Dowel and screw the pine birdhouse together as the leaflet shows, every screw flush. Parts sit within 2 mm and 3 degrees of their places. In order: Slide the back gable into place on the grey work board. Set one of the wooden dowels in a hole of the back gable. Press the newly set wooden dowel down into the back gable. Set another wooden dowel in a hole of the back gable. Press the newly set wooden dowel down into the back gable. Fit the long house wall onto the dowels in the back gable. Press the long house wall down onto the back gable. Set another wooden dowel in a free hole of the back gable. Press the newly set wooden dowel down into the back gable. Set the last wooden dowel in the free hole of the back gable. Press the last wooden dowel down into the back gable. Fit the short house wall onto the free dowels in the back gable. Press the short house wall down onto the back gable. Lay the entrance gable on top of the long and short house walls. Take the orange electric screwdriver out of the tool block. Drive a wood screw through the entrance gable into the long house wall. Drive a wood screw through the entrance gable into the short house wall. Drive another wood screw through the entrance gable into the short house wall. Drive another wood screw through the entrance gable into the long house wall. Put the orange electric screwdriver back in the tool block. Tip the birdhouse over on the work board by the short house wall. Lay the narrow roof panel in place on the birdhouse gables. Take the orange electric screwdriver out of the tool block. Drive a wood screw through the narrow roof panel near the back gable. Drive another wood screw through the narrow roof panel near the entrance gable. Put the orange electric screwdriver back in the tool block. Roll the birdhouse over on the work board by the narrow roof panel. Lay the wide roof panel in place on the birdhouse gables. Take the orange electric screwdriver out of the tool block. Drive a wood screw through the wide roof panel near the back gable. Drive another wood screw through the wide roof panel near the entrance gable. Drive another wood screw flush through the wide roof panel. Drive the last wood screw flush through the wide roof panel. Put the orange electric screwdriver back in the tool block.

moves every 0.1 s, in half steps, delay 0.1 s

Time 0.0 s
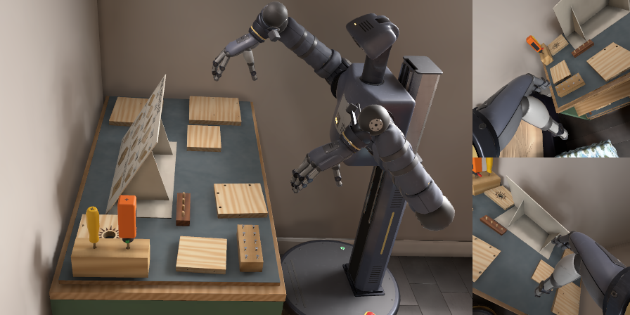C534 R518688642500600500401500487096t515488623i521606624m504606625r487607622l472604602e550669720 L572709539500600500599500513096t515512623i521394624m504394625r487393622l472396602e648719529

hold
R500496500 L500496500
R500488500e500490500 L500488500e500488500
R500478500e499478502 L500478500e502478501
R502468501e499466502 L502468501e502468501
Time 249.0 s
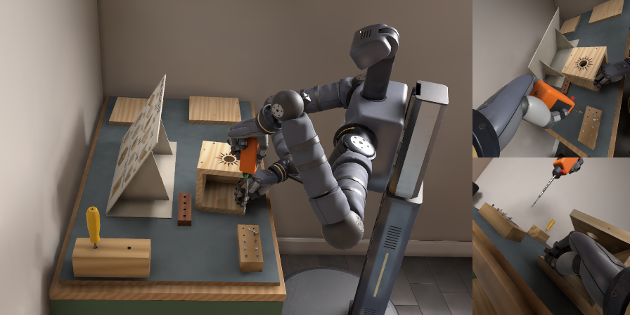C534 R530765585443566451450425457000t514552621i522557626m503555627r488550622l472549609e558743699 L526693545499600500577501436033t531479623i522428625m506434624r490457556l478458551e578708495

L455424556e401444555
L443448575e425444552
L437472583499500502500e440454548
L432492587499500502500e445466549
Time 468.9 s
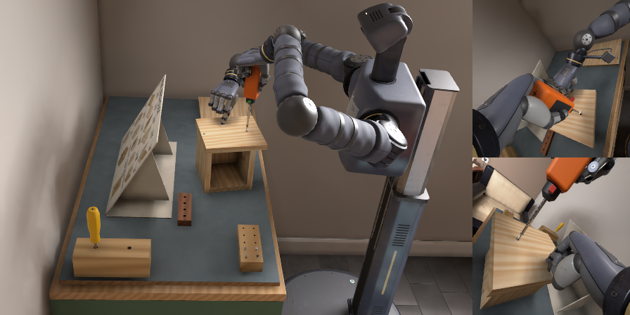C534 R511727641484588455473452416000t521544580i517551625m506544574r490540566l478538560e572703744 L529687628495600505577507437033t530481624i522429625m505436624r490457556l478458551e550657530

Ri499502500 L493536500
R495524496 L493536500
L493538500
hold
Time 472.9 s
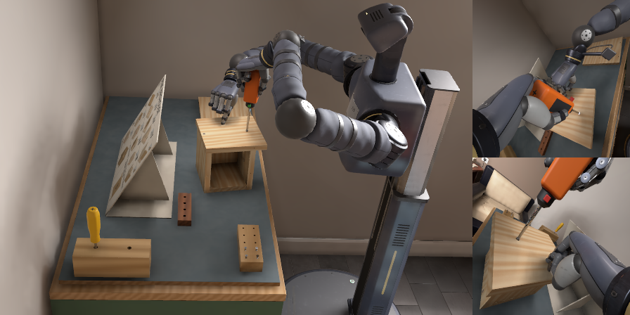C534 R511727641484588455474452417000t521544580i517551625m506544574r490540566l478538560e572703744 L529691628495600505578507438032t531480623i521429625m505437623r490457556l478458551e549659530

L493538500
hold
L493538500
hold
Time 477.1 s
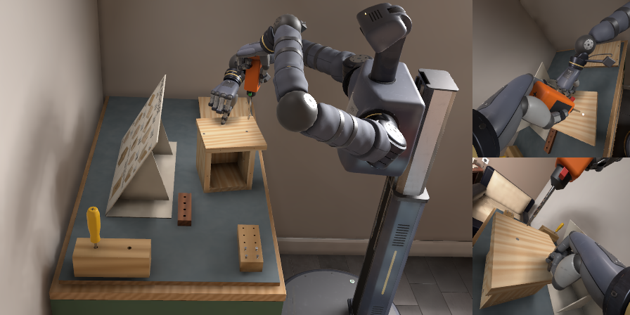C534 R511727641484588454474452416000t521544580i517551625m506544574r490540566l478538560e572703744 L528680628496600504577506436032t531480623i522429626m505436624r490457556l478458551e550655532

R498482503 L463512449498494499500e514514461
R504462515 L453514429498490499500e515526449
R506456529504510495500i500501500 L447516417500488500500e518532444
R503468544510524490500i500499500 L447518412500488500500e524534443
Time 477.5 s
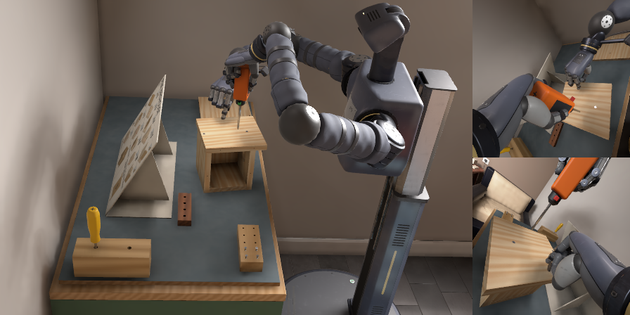C534 R511721644485588456472453416000t521544580i517550625m506544574r490540566l478538560e573701745 L519683615496600502581505441032t532480623i522429626m505436624r490457556l478458551e553658524

R495486548515534486500i500499500 L444518410498486499500e526532447
R489500546519540484500 L440518409498486499500
R484508545520542482500 L440518409500488500500
R486508544518544481500i500499500 L441520408500488500500
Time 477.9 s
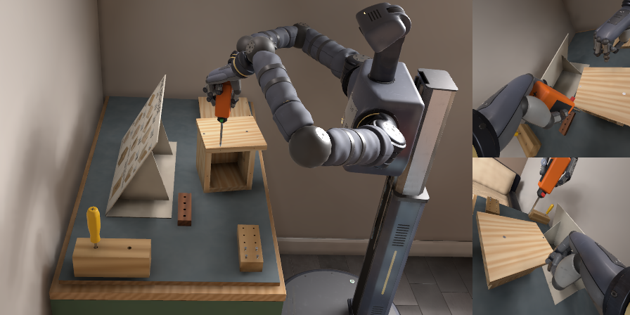C534 R509719655486595471446468422000t521544580i517548625m506544574r490540566l478538560e578692749 L506688595496600502586504450032t532480623i522429626m505436624r490457556l478458551e558666513

R486506544519544484500 L441518408497486500500
R484506545519544484500 L442518409497486500500e520518475
R486508544517542483500 L443518412498486499500t498467489e518516478
R486508539516538485500 L441516411500486500500e512518484
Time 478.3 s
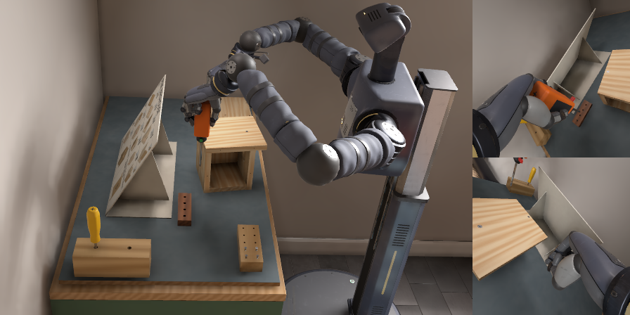C534 R506721667493599490417488445000t521544580i517547624m506544574r490540566l478538560e578685748 L491693572497600500592503460032t532480623i522429626m505436624r490457556l478458551e564673504

R488506533515532486500 L440518409500488500500e509516487
R491506526513526489500 L441518408497488500500
R495504516509516494500 L442518409497486500500
R499502509504506498500 L443518412500486500500
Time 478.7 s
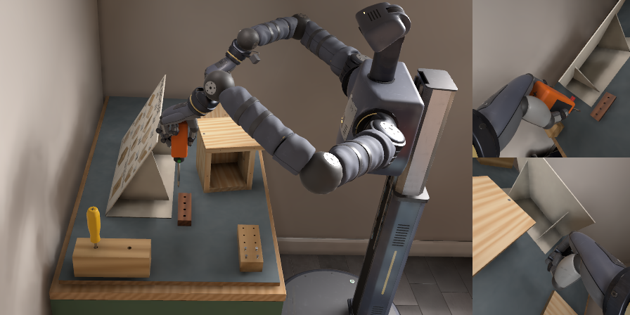C534 R504723673499600499408499461000t521544580i517547624m506544574r490540566l478538560e576682747 L479697554497600499595502468032t533480623i522429626m505436624r490457556l478458551e565676503

L443516412499488502500
L443516412497488500500
R501500498500500500500 L441516411497486500500e480498518
L441518411499486502500e478496521
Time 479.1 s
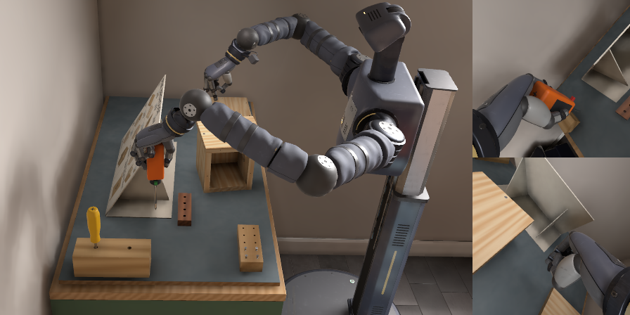C534 R504723673500600500407500462000t521544580i517547624m506544574r490540566l478538560e576682746 L466701534498600498597502477032t533480623i522429626m505436624r490457556l478458551e563679504

L444518417499488502500
L450520426500490500500
R502500501 L466526448500492500500
L485536477
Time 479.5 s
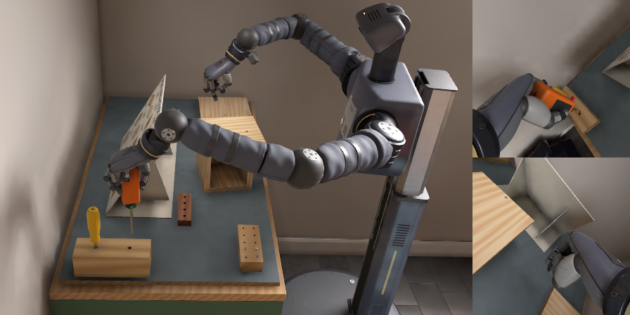C534 R504723673500600500407500463000t521544580i517547624m506544574r490540566l478538560e575682746 L454706515499600498599501486032t533480623i522429626m505436624r490457556l478458551e556679510

L495528496499498502500
L502510501
hold
hold
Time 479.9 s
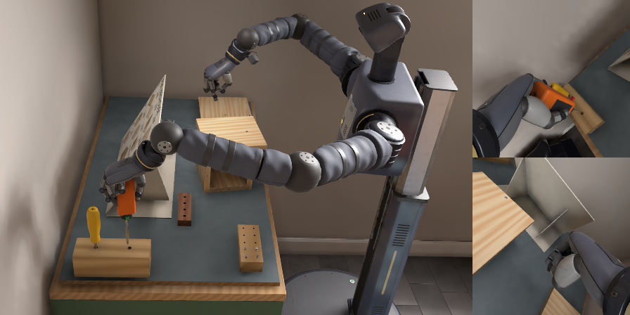C534 R504723673500600500407500462000t521544580i517547624m506544574r490540566l478538560e575682746 L453712514498600498599502488032t533480623i522429626m505436624r490457556l478458551e555682510

hold
hold
hold
L504494501
L508492503
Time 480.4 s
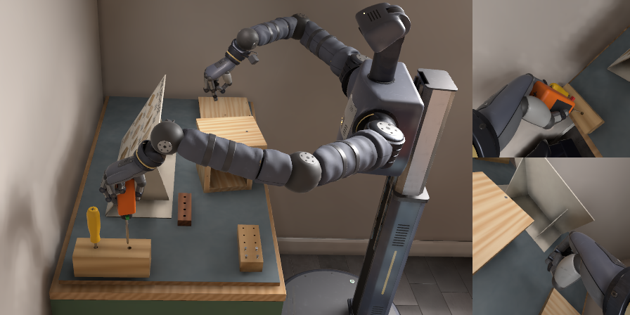C534 R504723673500600500407500462000t521544580i517547624m506544574r490540566l478538560e575682746 L453712514498600498599502488032t533480623i522429626m505436624r490457556l478458551e555682510

hold
hold
hold
L500502500500506500500
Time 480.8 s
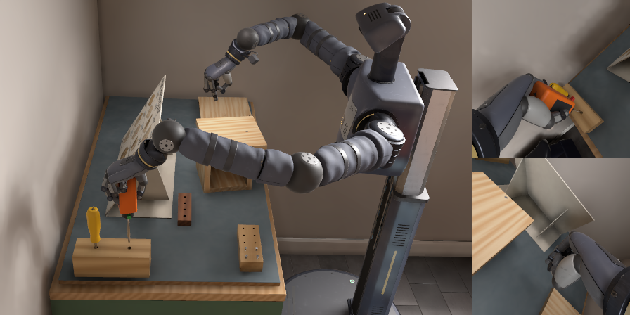C534 R504723673500600500407500462000t521544580i517547624m506544574r490540566l478538560e575682746 L454711514498600497599502488032t533480623i522429626m505436624r490457556l478458551e556681510

L502508501499510502500
L503512500499508502500
L501514498500506500500
L501520498500504500500
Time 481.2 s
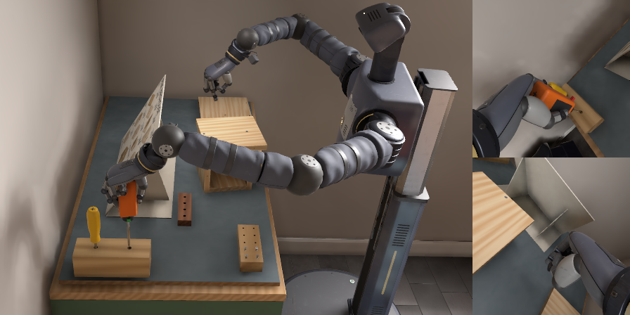C534 R504723673500600500407500462000t521544580i517547624m506544574r490540566l478538560e575682746 L454714514497600497598502482032t533480623i522429626m505436624r490457556l478458551e556683509

L502528501
L502542501
L502552501
L502556501
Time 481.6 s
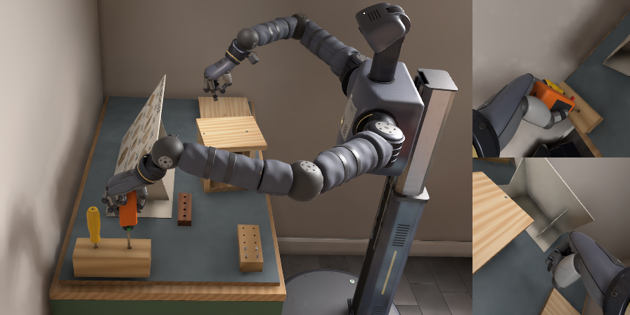C534 R504723673500600500407500462000t521544580i517547624m506544574r490540566l478538560e575682746 L454722514497600497598502481032t533480623i522429626m505436624r490457556l478458551e557686508

L500548500e504514495
L501526498
hold
L502496501
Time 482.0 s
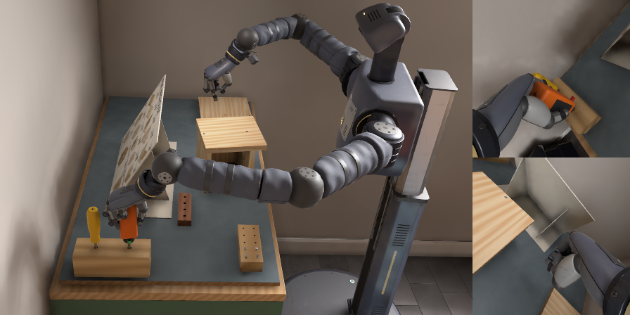C534 R504723673500600500407500462000t521544580i517547624m506544574r490540566l478538560e575682746 L454731514497600497598502481032t533480623i522429626m505436624r490457556l478458551e558690507

hold
L502498501t497475494i500515496m500510495
Lt499491499i500505499m500504499
Lt500501500i500499500m500499500
Lt500502500i500498500m500498500
